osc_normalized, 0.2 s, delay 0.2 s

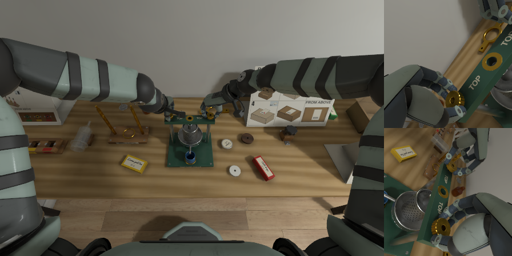R 534 -73 215, 0 0 -100, 35 94 0, 21, tips 12 23 104, 20 57 105, 4 56 105, -8 34 52. L 533 87 216, -1 0 -100, -99 12 1, 21, tips 14 -22 104, 20 -56 105, 3 -55 105, -8 -34 51. Base. Head 0 54. Camera 128 -1 694, 59 0 -81, 0 -100 0

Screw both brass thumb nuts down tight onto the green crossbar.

[0.002, 0.002, -0.005, -0.014, 0.005, -0.664, 0.83, -0.009, -0.046, 0.019, 0.004, 0.026, 0.007, 0.000, 0.026, 0.007, 0.000, 0.006, -0.008, -0.001, 0.003, 0.000, -0.009, 0.004, -0.646, 0.82, -0.007, 0.049, 0.020, 0.001, -0.026, 0.003, -0.002, -0.022, 0.010, 0.000, 0.000, -0.008, 0.000, 0.000, 0.000, 0.000, 0.000]
